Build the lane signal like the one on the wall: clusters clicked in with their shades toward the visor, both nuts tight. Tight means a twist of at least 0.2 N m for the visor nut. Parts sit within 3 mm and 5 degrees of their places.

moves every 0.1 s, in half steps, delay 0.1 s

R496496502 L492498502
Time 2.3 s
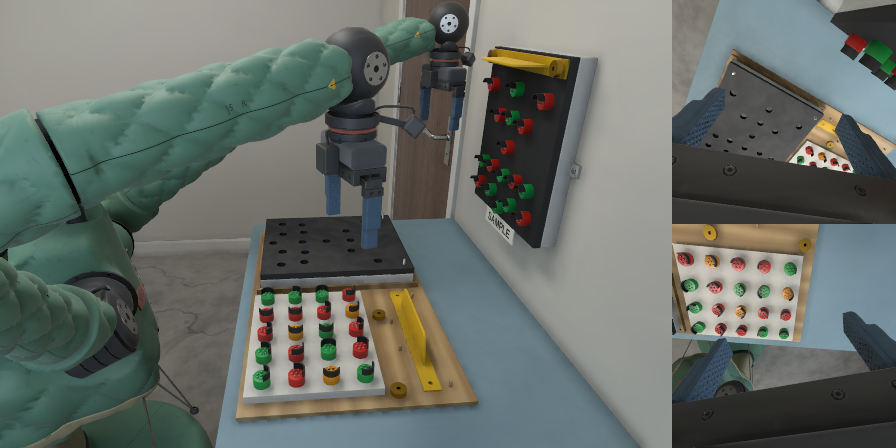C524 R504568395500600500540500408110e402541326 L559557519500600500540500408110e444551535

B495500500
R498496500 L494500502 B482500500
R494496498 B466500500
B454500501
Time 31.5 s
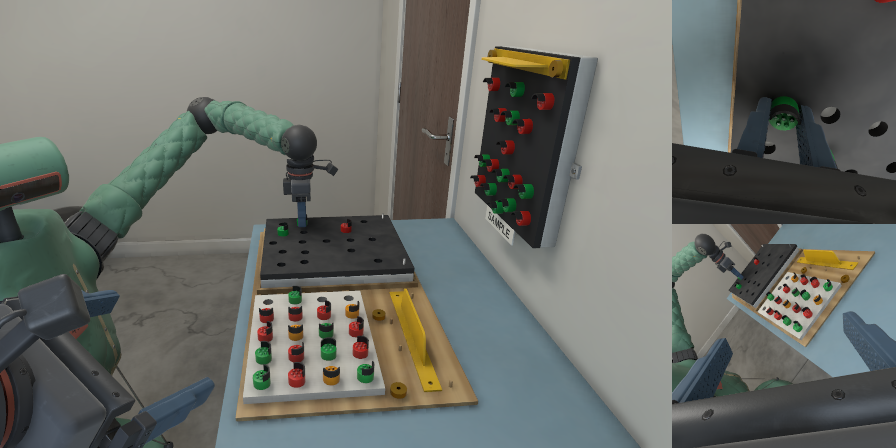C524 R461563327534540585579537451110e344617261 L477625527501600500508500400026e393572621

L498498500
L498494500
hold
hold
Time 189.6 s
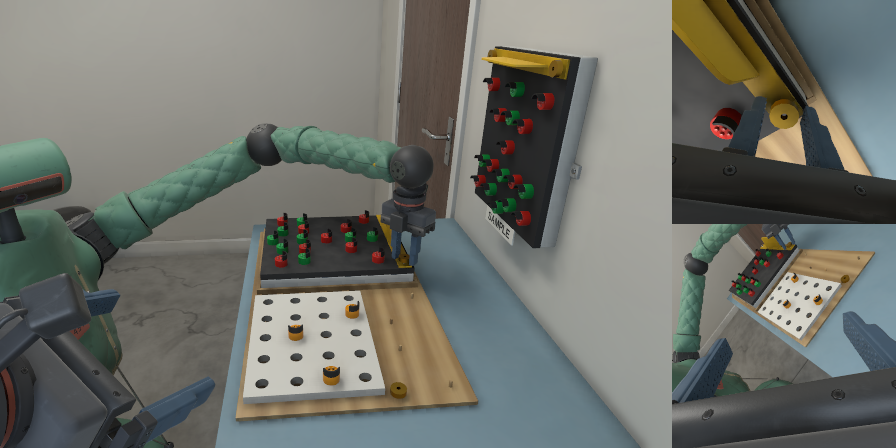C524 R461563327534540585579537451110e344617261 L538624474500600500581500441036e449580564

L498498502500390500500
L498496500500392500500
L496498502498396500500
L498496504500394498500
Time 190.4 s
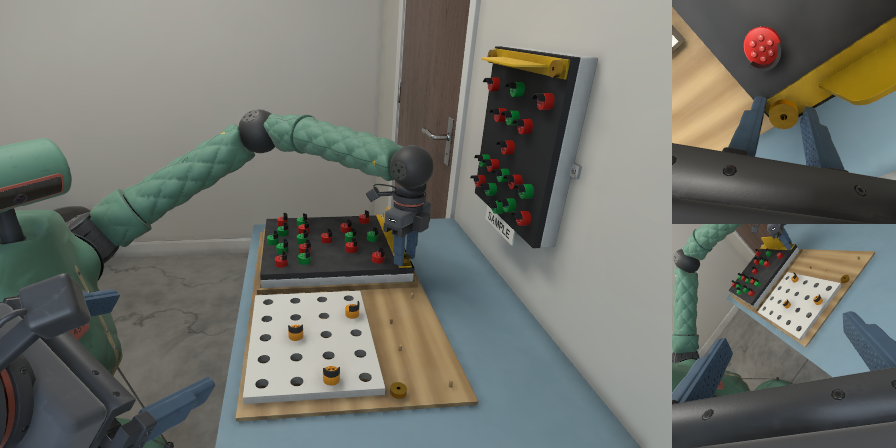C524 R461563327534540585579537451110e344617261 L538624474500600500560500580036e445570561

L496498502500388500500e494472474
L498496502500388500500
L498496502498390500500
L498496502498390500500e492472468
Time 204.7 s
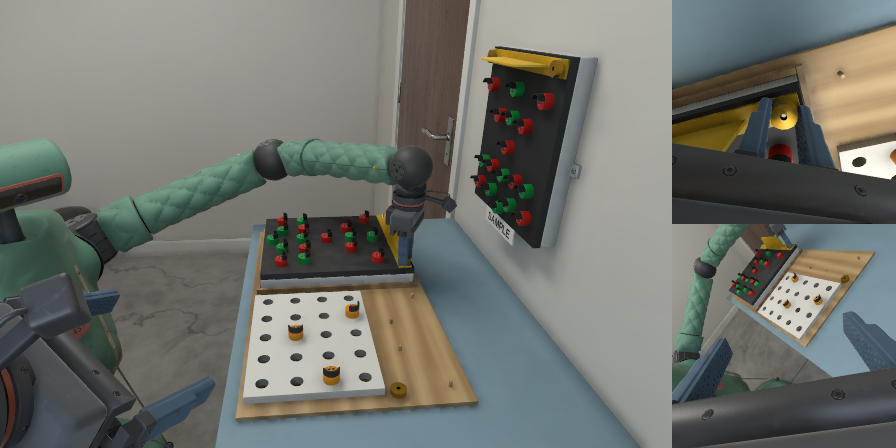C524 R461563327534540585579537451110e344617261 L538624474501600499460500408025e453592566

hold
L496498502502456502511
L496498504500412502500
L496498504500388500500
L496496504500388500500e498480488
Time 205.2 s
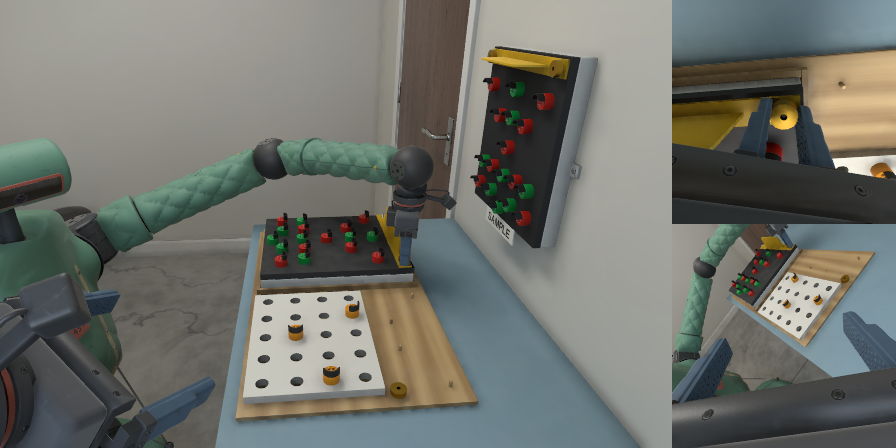C524 R461563327534540585579537451110e344617261 L538624474500600500488500401026e452590566

L496494500500388500500
L496494500500388500500
L498498500500388500500e498480484
L498498502498388500500
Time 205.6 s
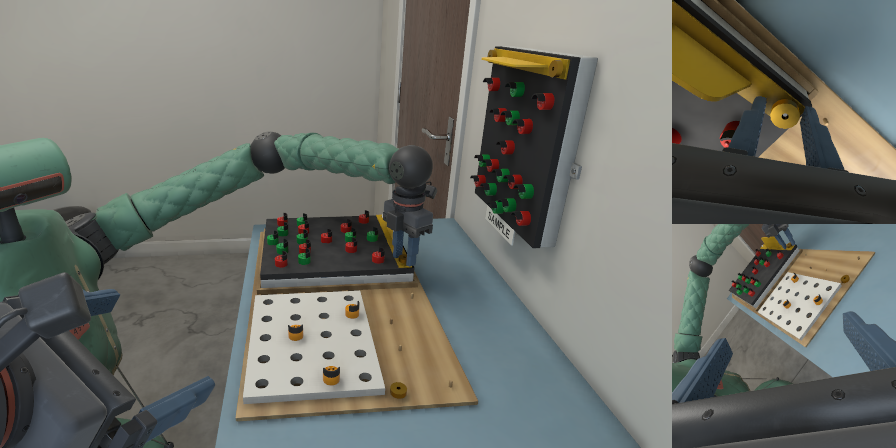C524 R461563327534540585579537451110e344617261 L538624474500600500563500422036e451586565

L498496500498390500500
L498496502500388500500e496478482
L498498500500390500500
L498496502500388498500
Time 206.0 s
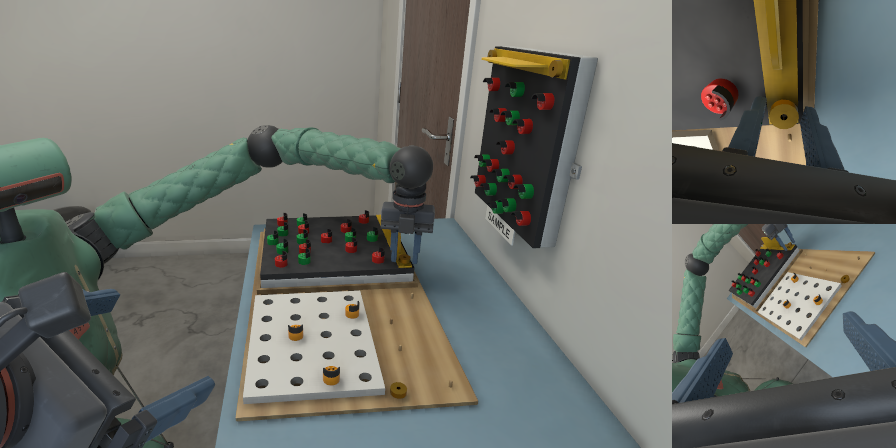C524 R461563327534540585579537451110e344617261 L538624474500600500600500490036e449580564

L498498502498390500500e496478482
L498496502498390500500
L496496502500392500500
L498496502500390500500
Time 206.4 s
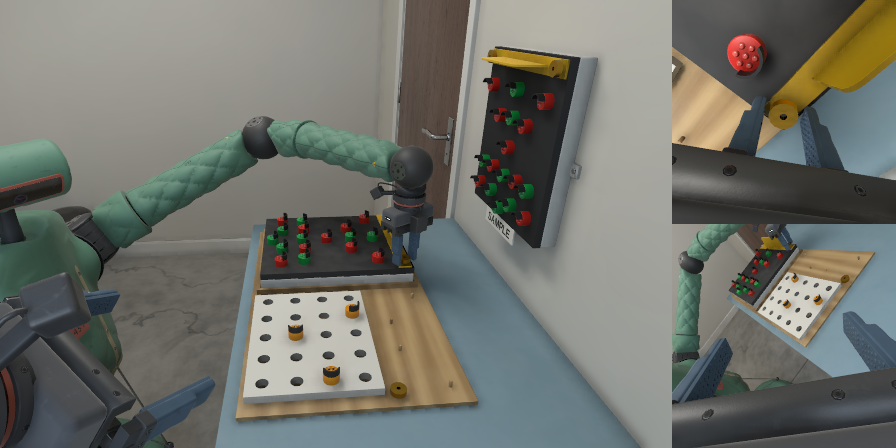C524 R461563327534540585579537451110e344617261 L538624474500600500576500565036e446574563

L498496502500388500500e496472476
L498496502500388500500
L496496500500390500500
L498498502500388500500e494474472
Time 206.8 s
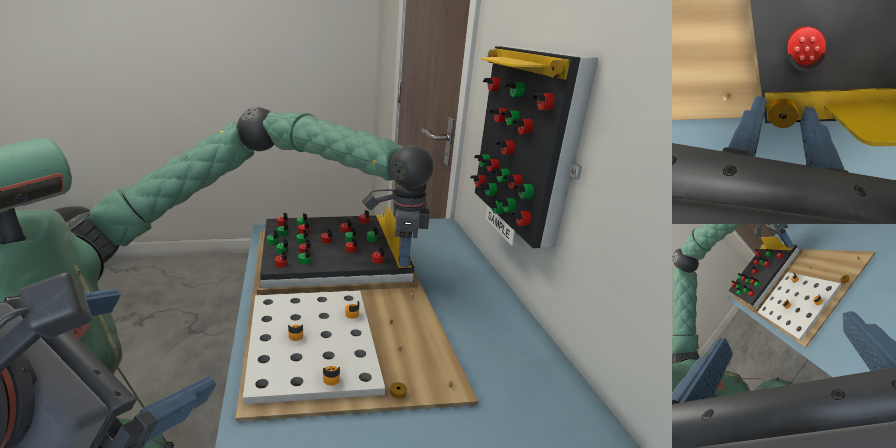C524 R461563327534540585579537451110e344617261 L538624474500600500508500600036e444568560

L498496502500392500500
L498496502500390498500
L498498502500390498500e492470466
L498498502500388500500
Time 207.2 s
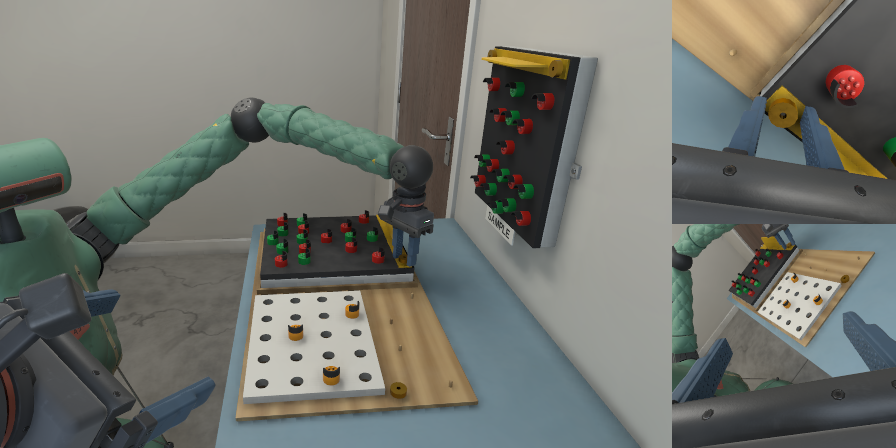C524 R461563327534540585579537451110e344617261 L538624474500600500434500576036e441561557

L498496500498390500500
L498496502498392500500
L498496502500390500500e490470454
L498496502500396500500
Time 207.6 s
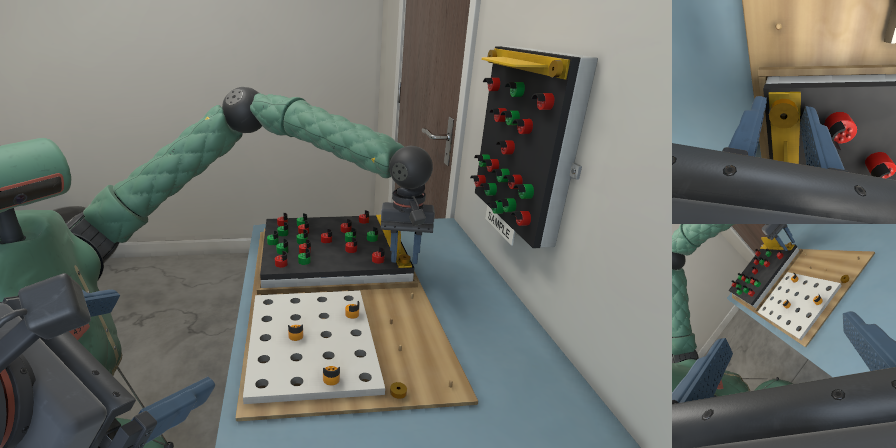C524 R461563327534540585579537451110e344617261 L538624474500600500400500506036e437553551

L498496500500434500500
L498498502500474500500
L498498504500496500500
hold
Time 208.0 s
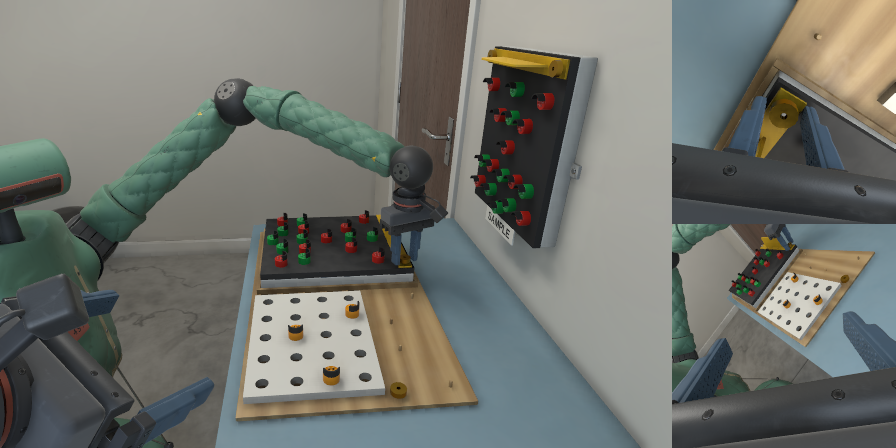C524 R461563327534540585579537451110e344617261 L538624474500600500409500458036e435548546

L498496502500508500486
L498496500500544500500
L498496502500584500500
L498498502500608500500
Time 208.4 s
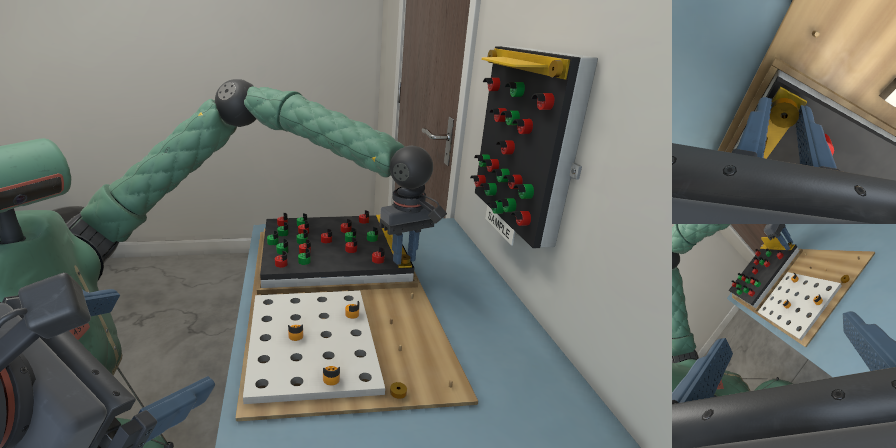C524 R461563327534540585579537451110e344617261 L538624474500600500405500468026e435549547

L498498502500612500500e528544520
L498498502498612500500
L496498502500612500500
L496498502500612500500
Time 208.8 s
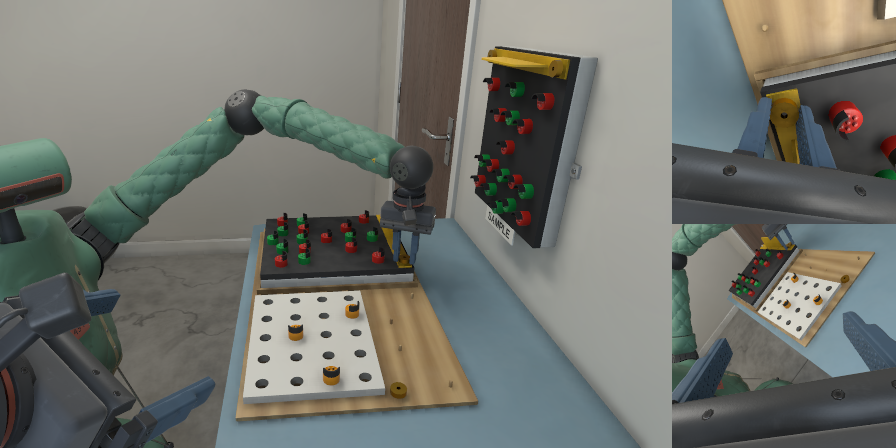C524 R461563327534540585579537451110e344617261 L538624474500600500410500544026e439557554

L496498502500610500500e524542510
L496498502500612500500
L496498502500610500500
L496498502500610502500
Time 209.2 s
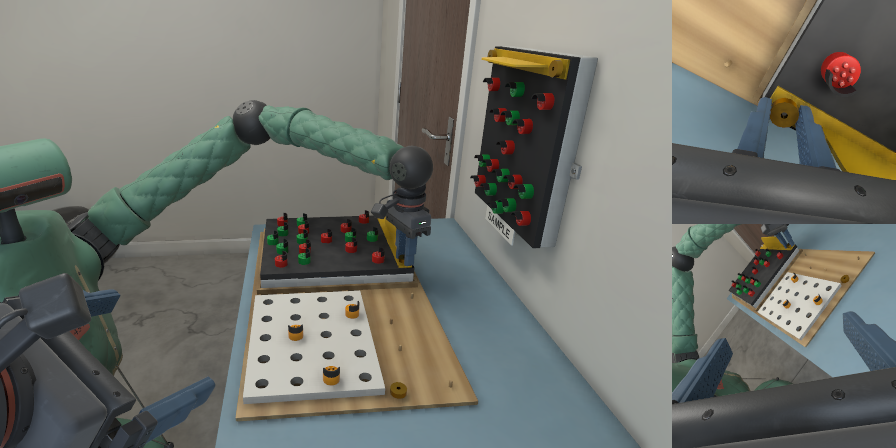C524 R461563327534540585579537451110e344617261 L538624474501600500469500595026e442564559

L496498504500610502500e522538504
L496498504500612500500
L496498504500610500500
L496498504500610500500
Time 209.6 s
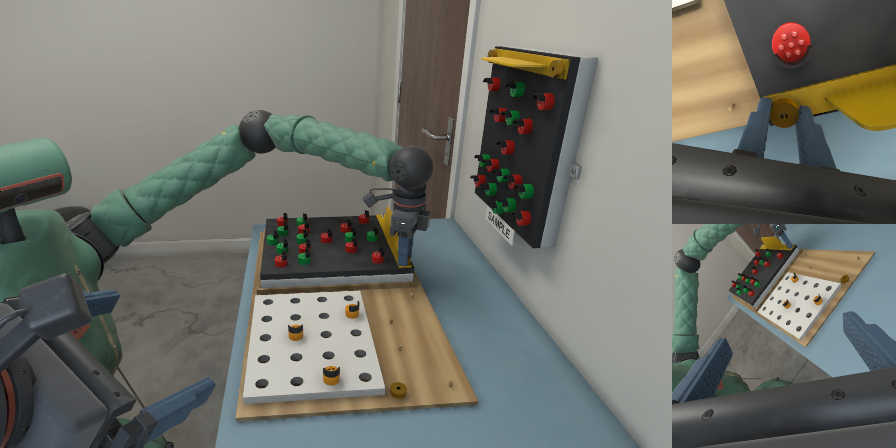C524 R461563327534540585579537451110e344617261 L538624474501600500547500588026e445571562

L496498504500612500500e520536496
L498498502500612500500
L498498502502610500500
L498498502502612500500e520532492
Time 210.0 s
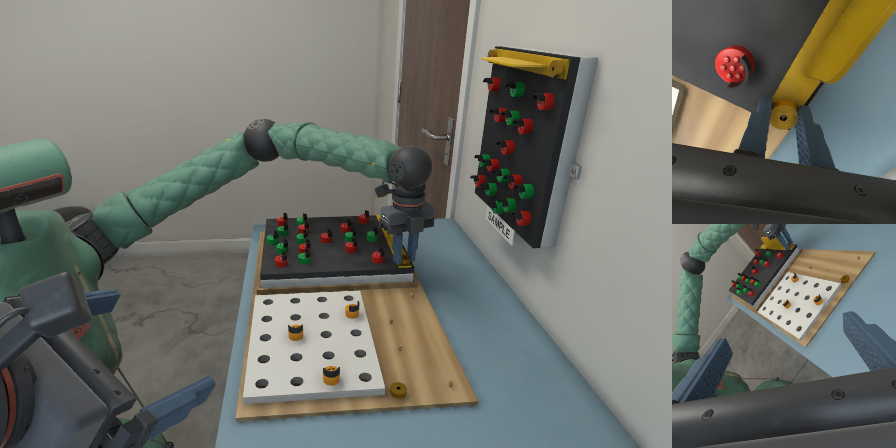C524 R461563327534540585579537451110e344617261 L538624475500600500596500529025e448578564

L498498500500610500500
L496498500500612500500
L496498500500612500500e516530492
L496498500500612500500
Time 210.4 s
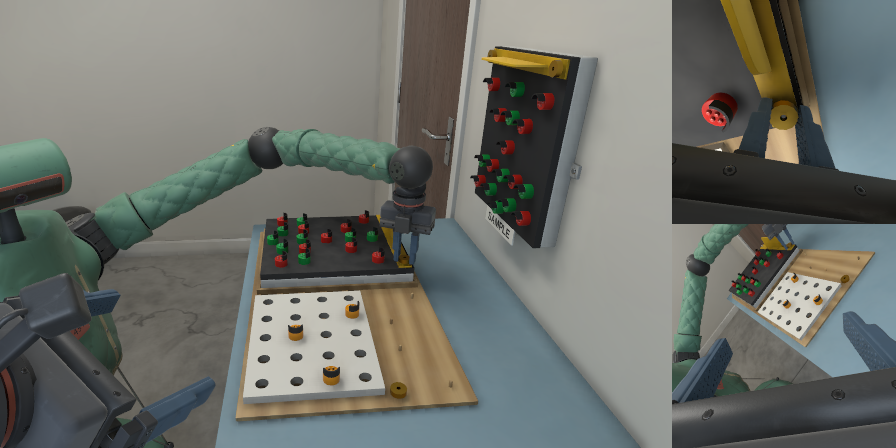C524 R461563327534540585579537451110e344617261 L538624475501600500588499452025e450584565

L496496502500460500500
hold
hold
hold
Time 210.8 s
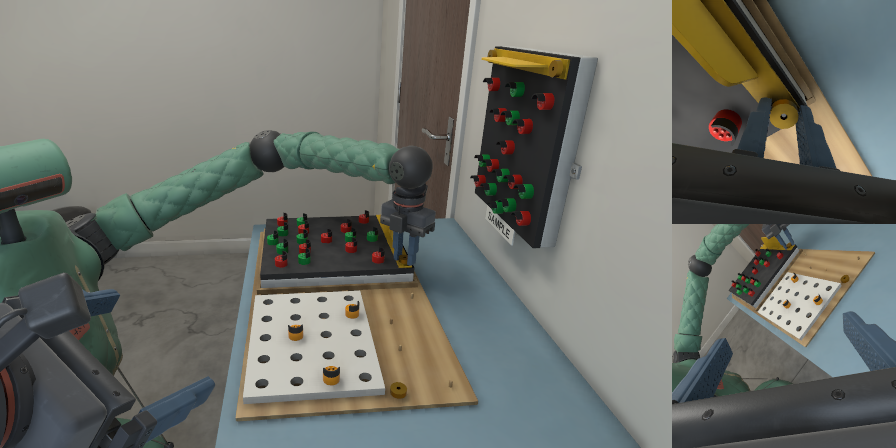C524 R461563327534540585579537451110e344617261 L538624474501600500581499442025e450585565

hold
L498496502500500500493
L498496502500504500500
L498496502500518500500
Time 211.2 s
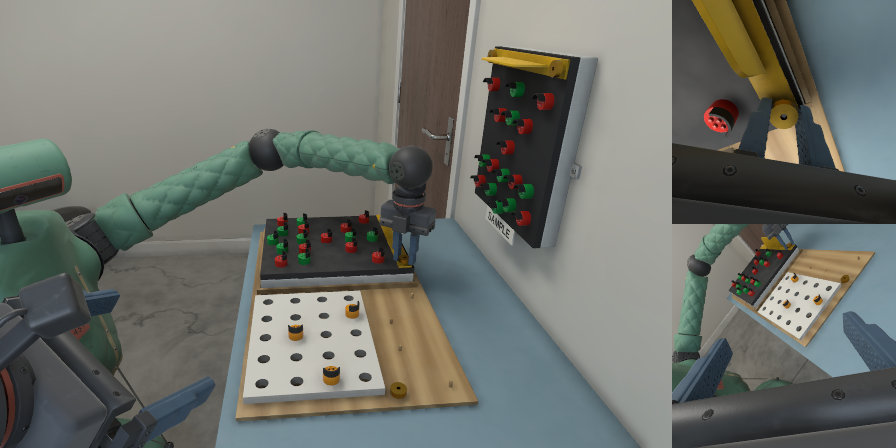C524 R461563327534540585579537451110e344617261 L538624474501600500586499448025e450584565

L498496502500530500500
L498496502500524500500
hold
hold
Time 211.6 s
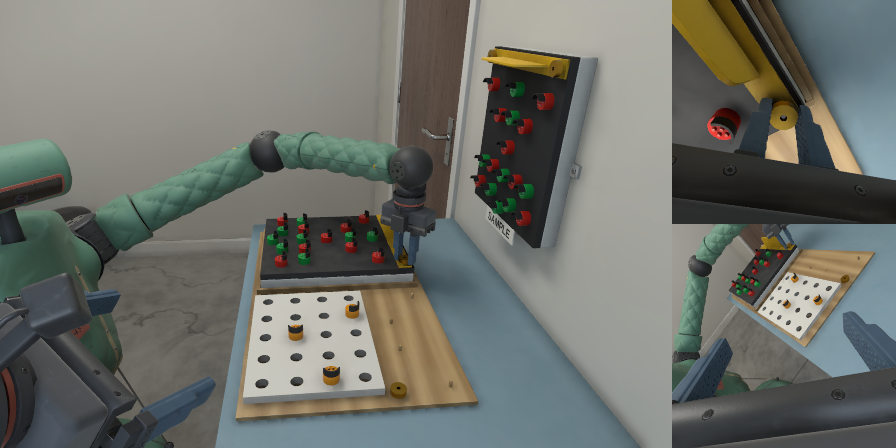C524 R461563327534540585579537451110e344617261 L538624475501600500577500437024e451585565

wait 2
L496498502500504500512
hold
L496498500500502500500
hold
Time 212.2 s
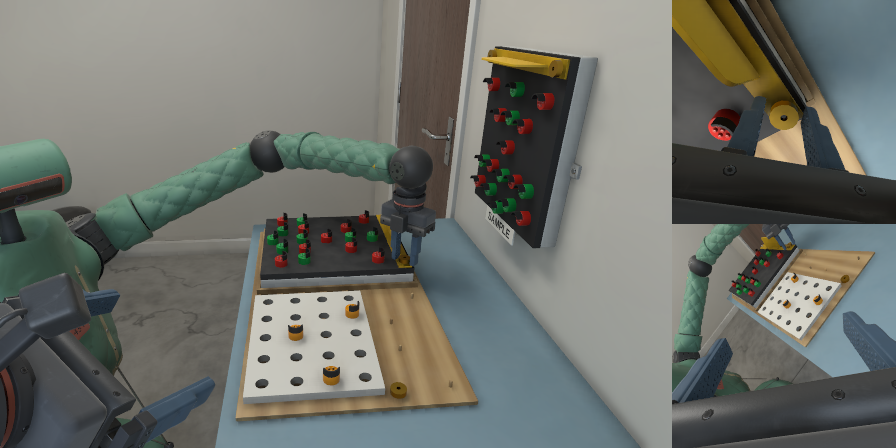C524 R461563327534540585579537451110e344617261 L538624475501600500577500436036e451585565

hold
L498494502
L498476502
L498460498500498500500
L494458478500484500500
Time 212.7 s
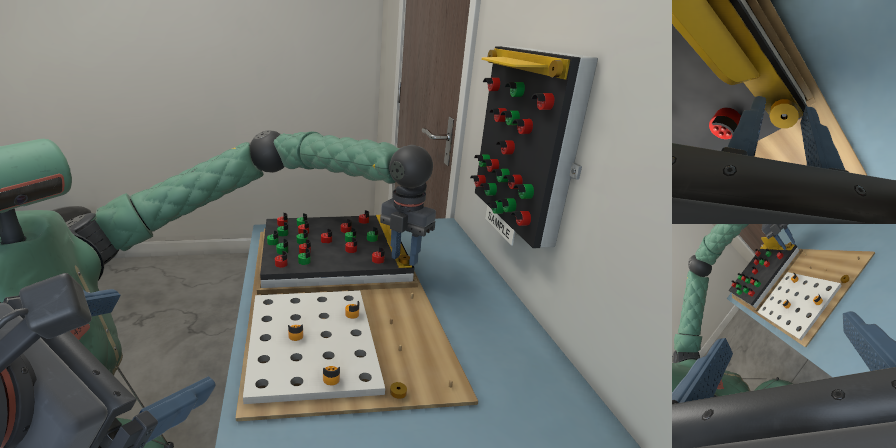C524 R461563327534540585579537451110e344617261 L538623474500600500576500436036e450585565

L490466456500470500500
L490478440500464500500e512480444
L488488434500464500500e514482440
L488492434500464500500
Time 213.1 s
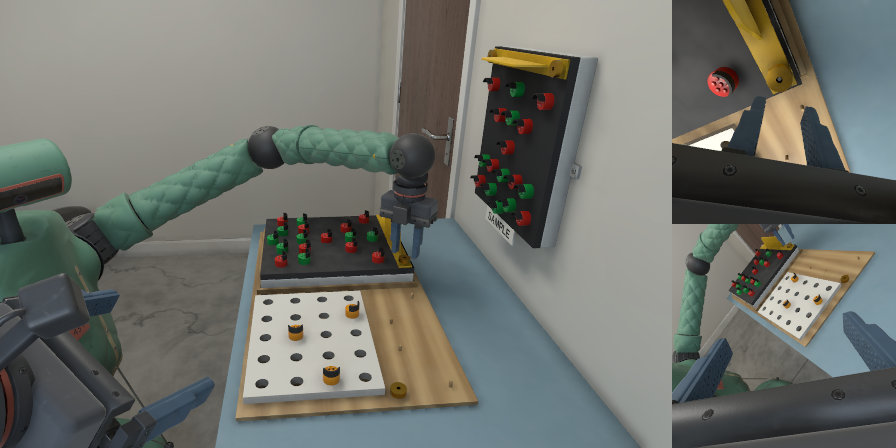C524 R461563327534540585578537451110e344617261 L537616466500600500586500450036e451580558

L488494434500462498500
L488496432498462498500
L488498432498462500500
L488498434500462500500
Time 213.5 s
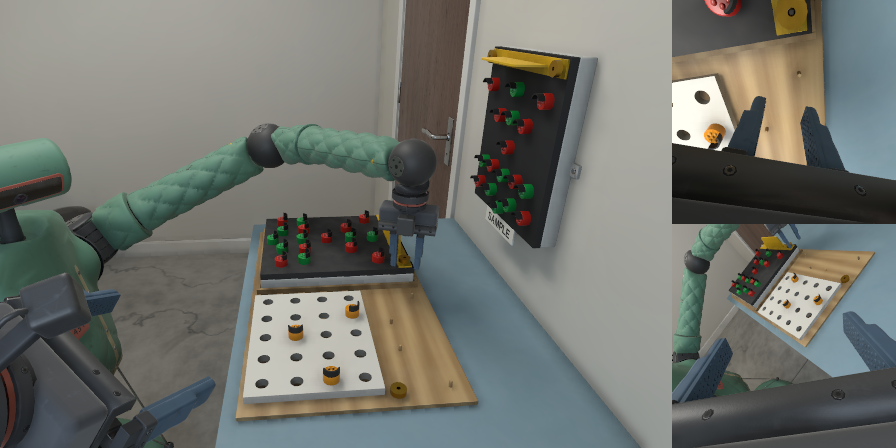C524 R461563327534540585579537451110e344617261 L535615452501600500597499475036e453577548

L488496434500462500500
L488496434500464500500e508492432
L488496434498464500500e508492430
L488496434498464500500
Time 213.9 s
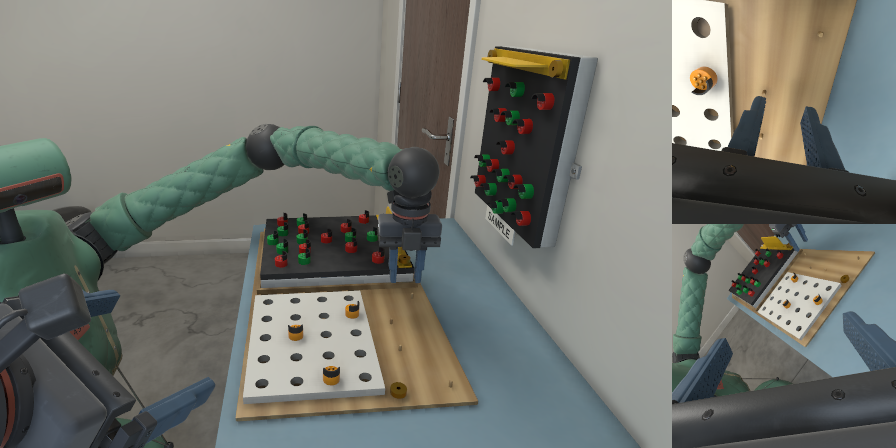C524 R461563327534540585579537451110e344617261 L533616438500600501600500502036e454574536

L488498434500464500500
L488498432500464500500
L488496434500464498500
L488496434500462498500
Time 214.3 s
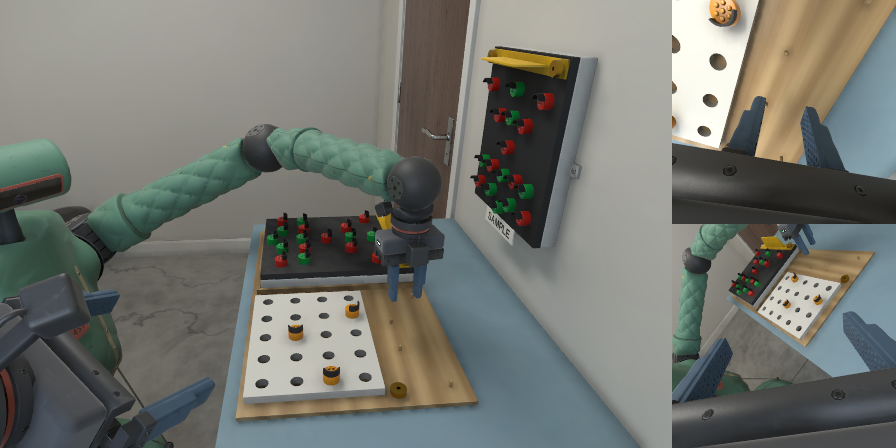C524 R461563327534540585579537451110e345617261 L531616423499600500596500528036e454572524

L488496434500462500500
L488496434498464500500
L488496432498462500500
L488498434500462498500
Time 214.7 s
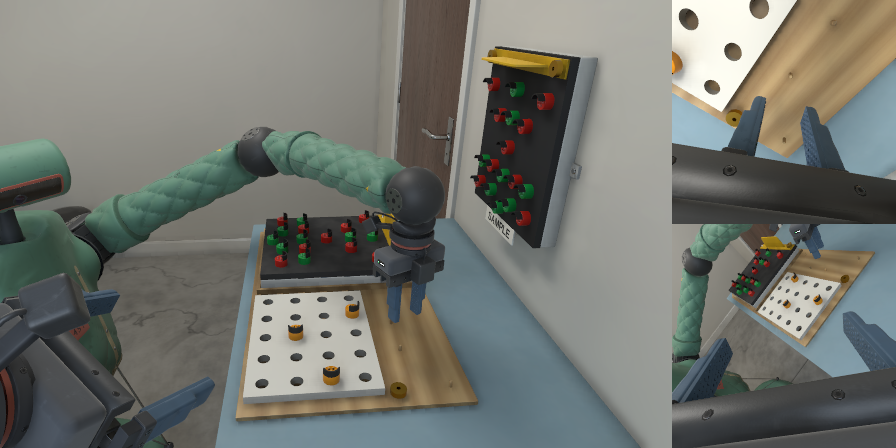C524 R461563327534540585579537451110e345617261 L529616409500600500585500553036e454571511

L486502434500464498500e494504418
L488512436500464500500e496512420
L490522442498464500500e500520430
L492538458498464500500
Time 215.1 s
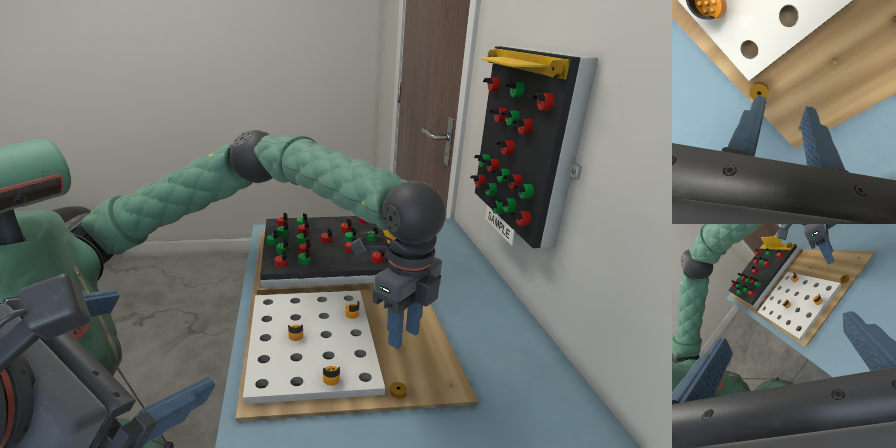C524 R461563327534540585579537451110e345618261 L526617395500600500567500574036e452570498

L494544474500466500500
L496530488500480500500
hold
hold
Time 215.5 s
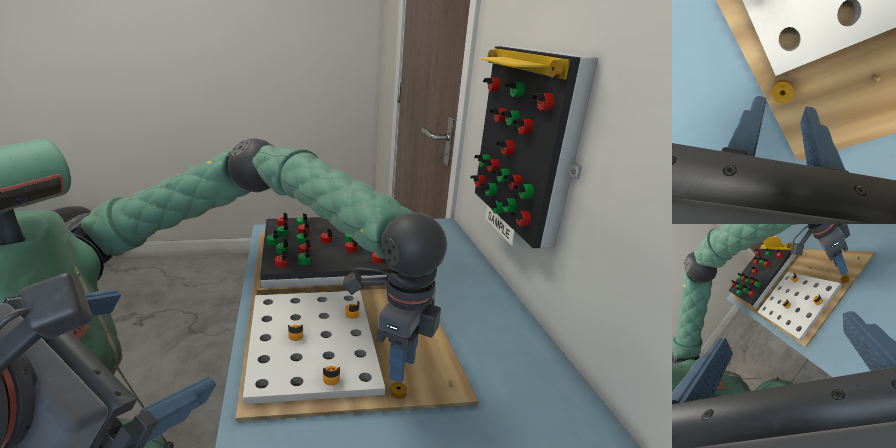C524 R461563327534540585578537451110e345618261 L525625387499600500549500587036e453573492

hold
L494528502
L492556502
L494558502
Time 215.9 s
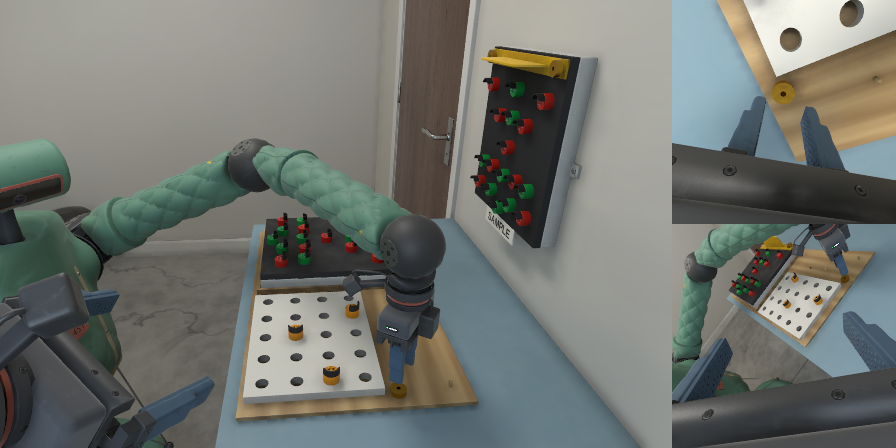C524 R461563327534540585579537451110e345617261 L525627388500600500549500587036e453573493

L498534502
L498516500
hold
hold
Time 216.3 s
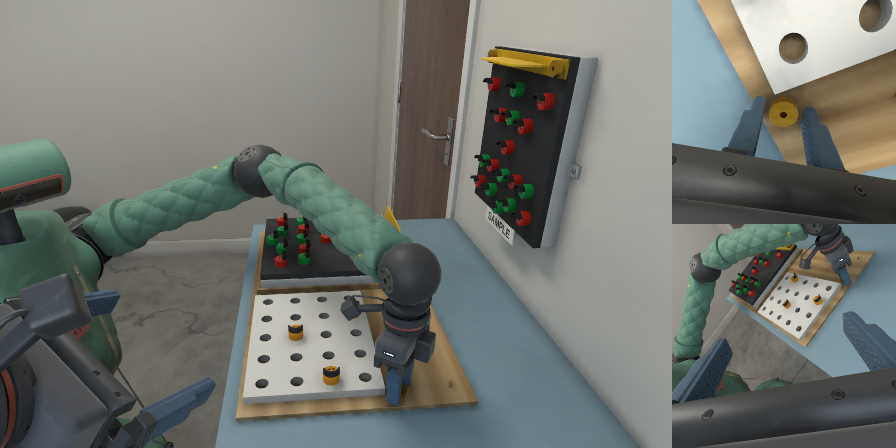C524 R461563327534540585579537451110e345617261 L525636388500600500549500587036e455577494

hold
hold
L496496502500498498482
hold
L498496502500500500500
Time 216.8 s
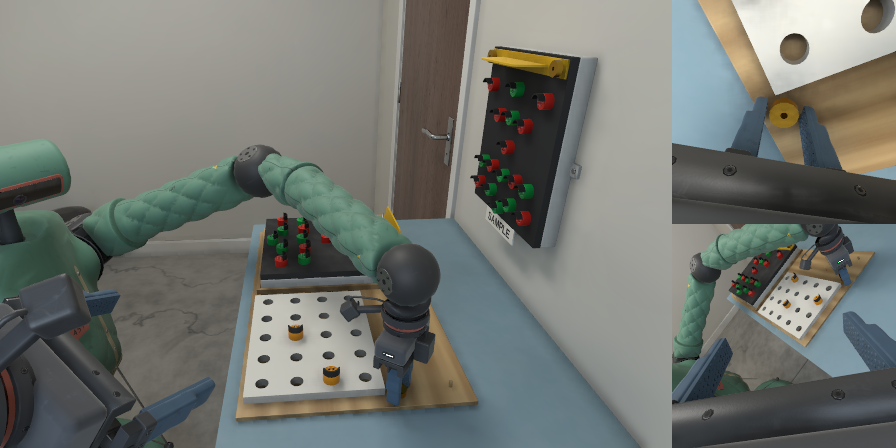C524 R461563327534540585579537451110e345617261 L525636388500600500549500587026e455577494

hold
L498490502
L498450502
L498408504500498500504
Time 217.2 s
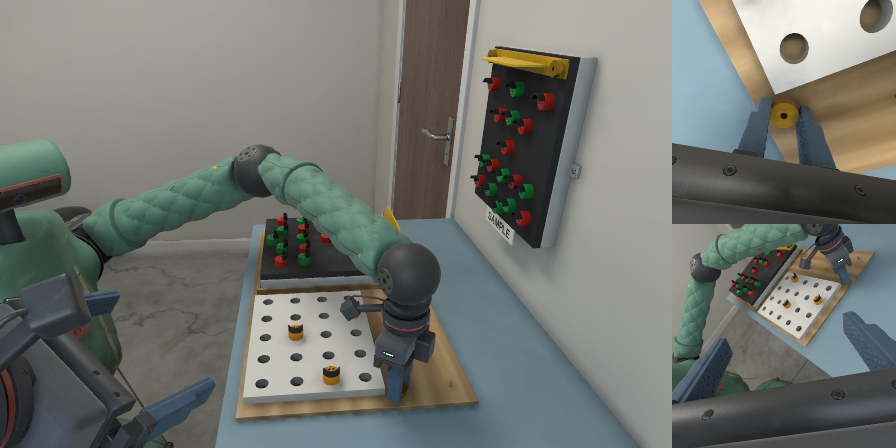C524 R461563327534540585578537451110e345618261 L525635388500600500549500587026e455577494

L496388510500484500500
L498396522500470500500
L500416544500462500500e480466506
L502430568500460500500e482462528
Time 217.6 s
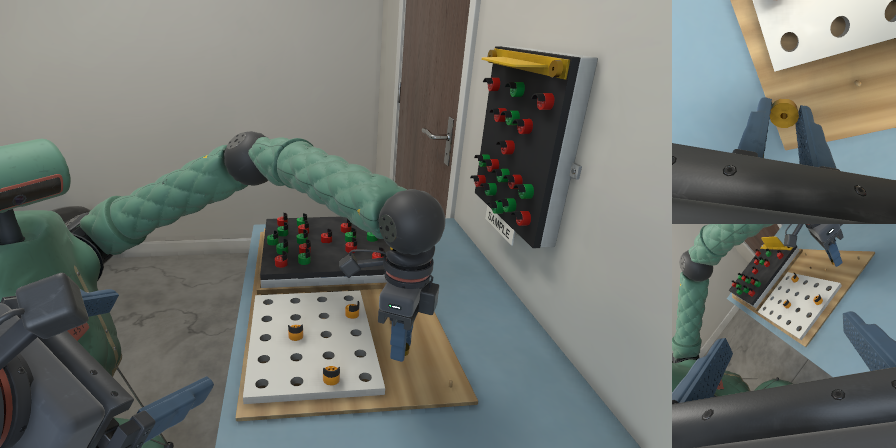C524 R461563327534540585579537451110e345617261 L525615390500600500536500593026e451569493

L500452588500460500500
L502472598500460500500
L502486602500460500500
L502496600500460500500
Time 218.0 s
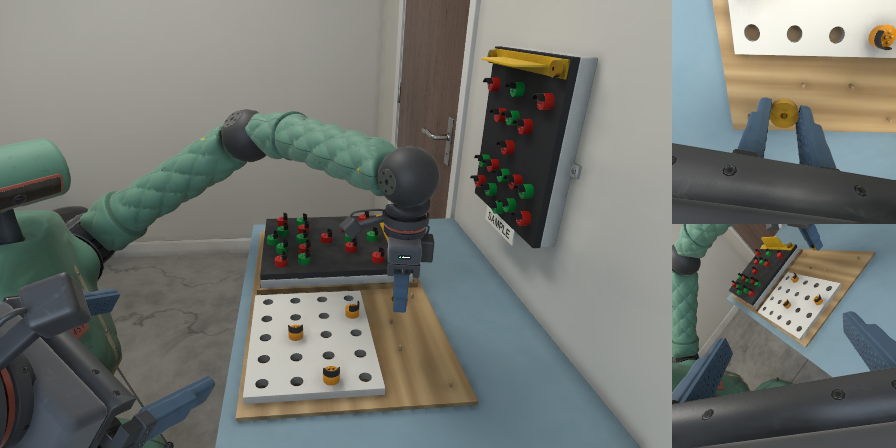C524 R461563328534540585579537451110e345617261 L526606408500600500508500600026e447560507

L502498600500460500500
L502496602500460500500
L500496600500462500500
L502496600500460500500e484488560
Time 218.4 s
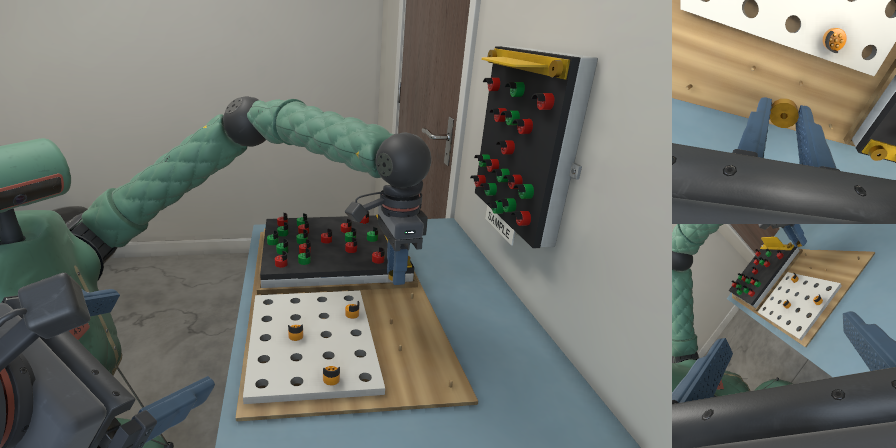C524 R461563327534540585579537451110e344617261 L527606429500600500479500598026e444556524

L502496602500460500500e482488556
L502496600500462500500e482490554
L502498602500460500500
L502496600500460500500
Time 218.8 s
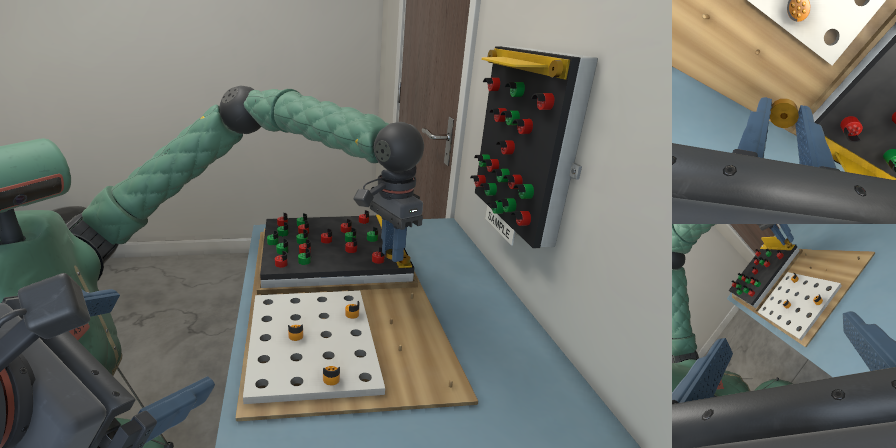C524 R461563327534540585579537451110e344617261 L527607450500600499452501588026e439552540

L502496602500460500500
L502496602500460502500
L500496602500462502500e478496544
L500498600502462500500
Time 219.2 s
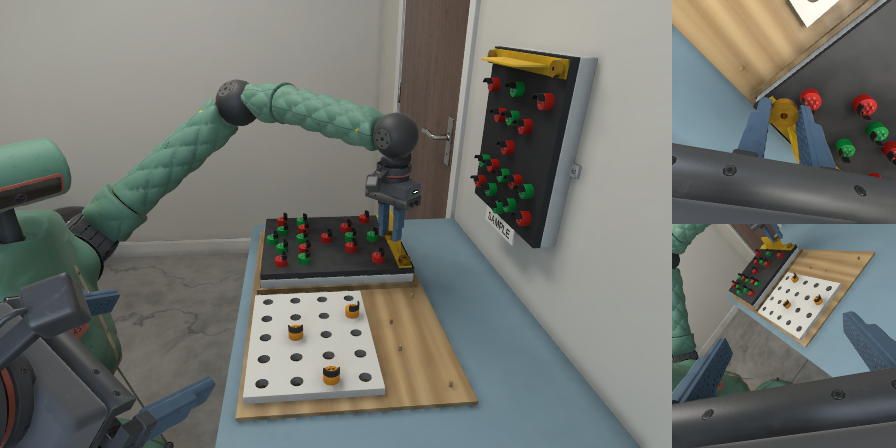C524 R461563327534540585579537451110e344617261 L528606471500600499429500570026e433550554

L502496602502460500500
L502494602500460500500
L502496602500460500500
L502498602500460500500
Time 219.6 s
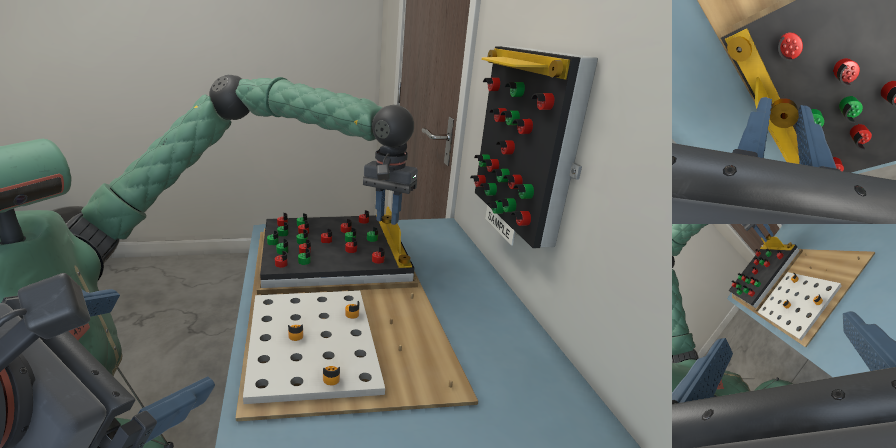C524 R461563327534540585579537451110e345618261 L529606492500600499412500547026e427548565

L502498598500462500500e488514546
L502498602500460500500e490526554
L502498600500462500500e490522546
L502498604502460500500e490530548
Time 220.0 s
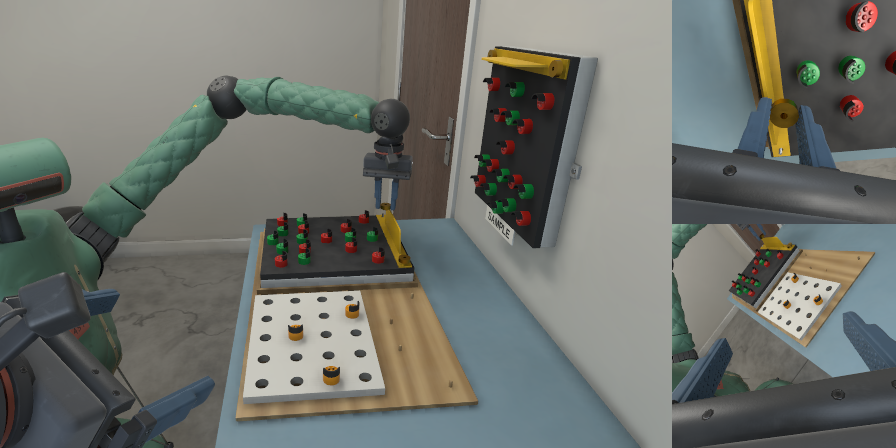C524 R461563327534540585579537451110e344617261 L530607512500600499402500520026e422550577

L502498600502460500500e494536550
L502508598500460500500
L502528582500464500500e496532538
L500542562500468500500e504544538
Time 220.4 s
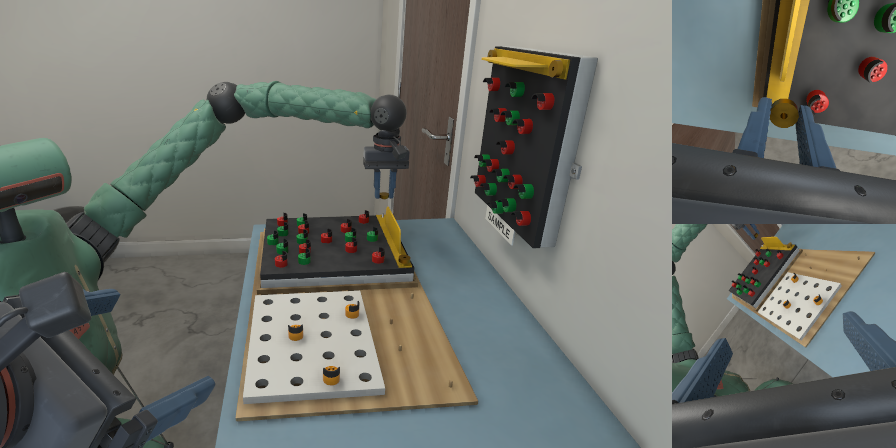C524 R461563327534540585579537451110e344617261 L531608533500600499400500492026e418556588

L498532534500480500500e510536524
Le510518506
hold
hold
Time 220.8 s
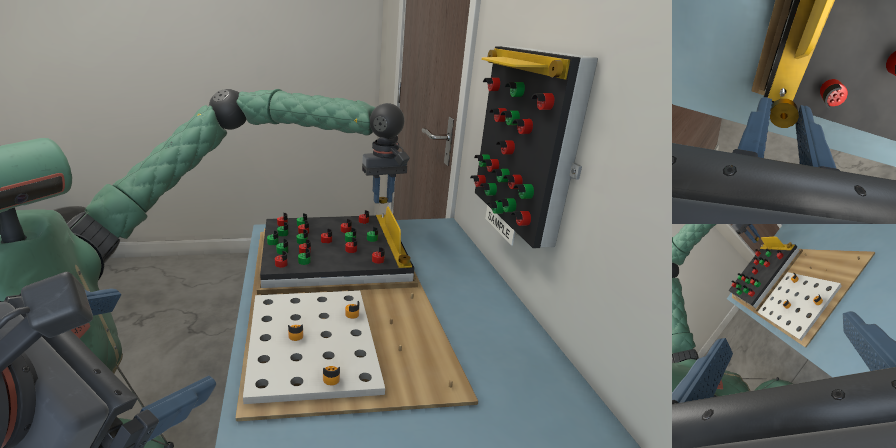C524 R461563327534540585579537451110e344617261 L531614539500600500402500480026e417562595

L500516500
L502536500
L502542502
L498528502
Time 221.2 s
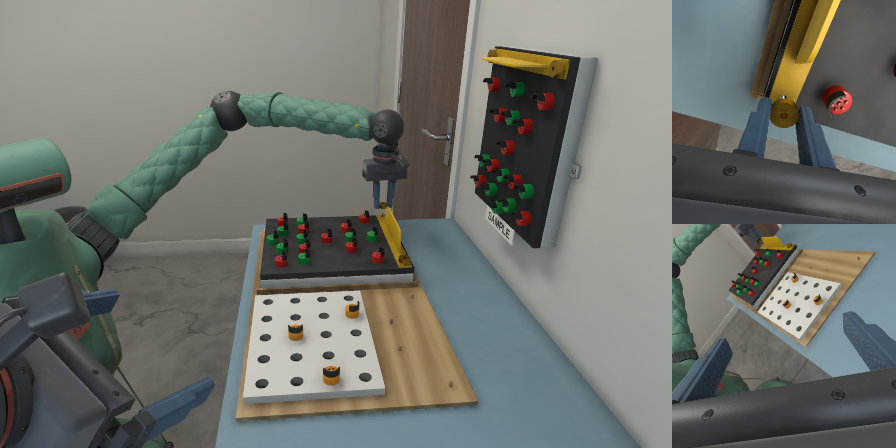C524 R461563327534540585579537451110e344617261 L532619539500600500402500480026e418563595

L496520500
L496516500
hold
hold
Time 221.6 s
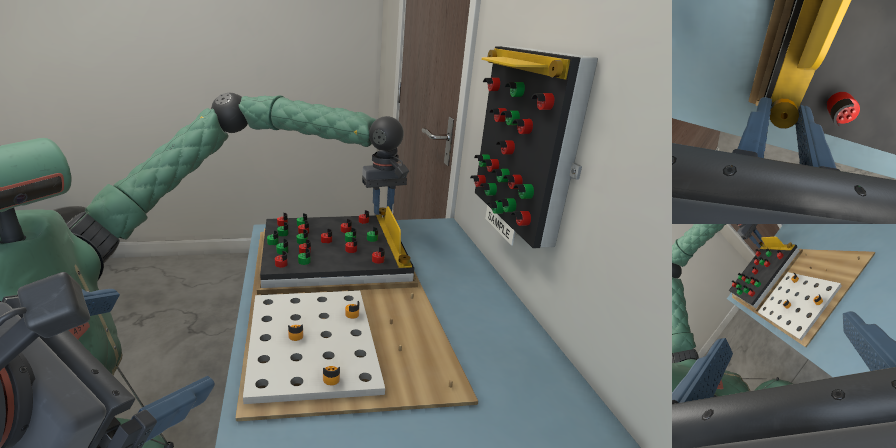C524 R461563327534540585579537451110e344617261 L532623539501600500402501480026e418565596

L496500502500498502504
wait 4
L498498502500500500500
hold
hold
hold
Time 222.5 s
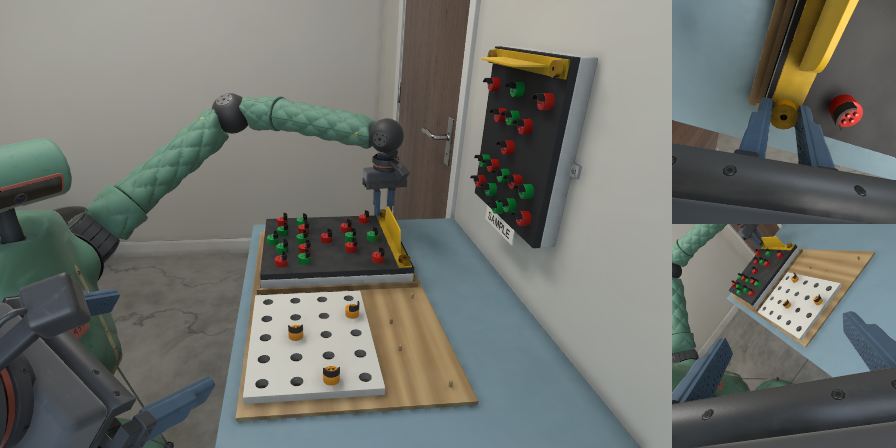C524 R461563327534540585579537451110e344617261 L532623539500600500402500479024e419565596

L496498502500544500507
L496500502500590500500
L496500502500612500500
L496500502500614500500e518532506
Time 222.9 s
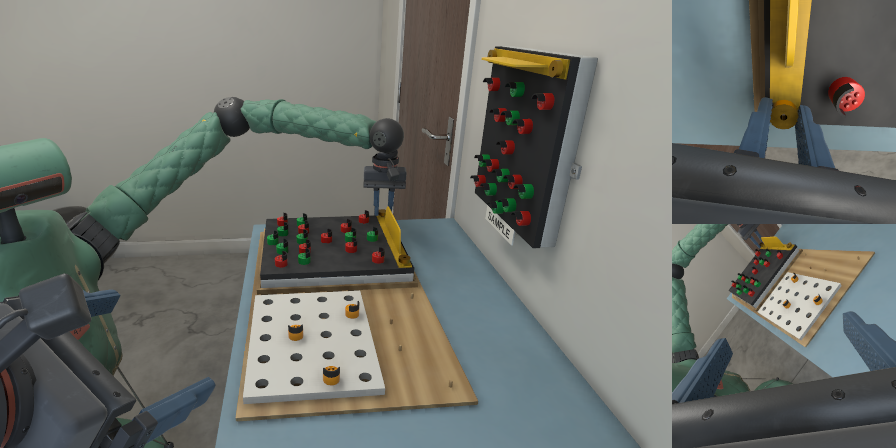C524 R461563327534540585578537451110e344617261 L532623539500600500402500519024e419568598

L496500502500612500500
L496500500500614500500
L498500502500614500500e518532504
L498500500500612500500
